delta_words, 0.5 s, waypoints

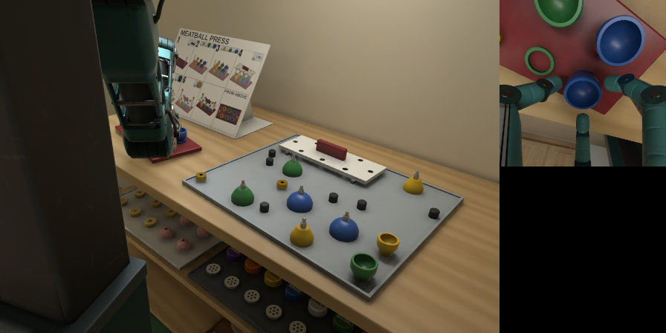R -250 408 953, -1 100 1, 62 1 -79, 59, tips 0 -38 152, 33 19 152, -33 19 152. Base. Camera 468, 2 47 88, 100 -3 0

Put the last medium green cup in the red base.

R right 47 up 36 near 11 ccw 9 close 8t500504500i496498500m504498500 B500500500
